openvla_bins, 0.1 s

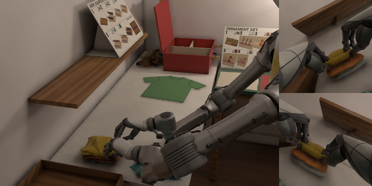R -94 209 1434, -65 70 28, -76 -63 -18, 2, tips 17 39 134, 27 56 136, 6 57 138, -11 51 132. L -121 253 1346, -53 48 70, 71 70 5, 3, tips 16 -37 135, 27 -56 136, 6 -58 139, -11 -51 132. Base. Camera 888, -4 -89 -45

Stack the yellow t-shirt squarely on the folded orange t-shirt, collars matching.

128 128 128 128 128 128 0 128 128 128 128 128 128 128 128 128 128 128 128 128 128 128 128 128 128 0 128 128 128 128 128 128 128 128 128 128 128 128 128 128 128
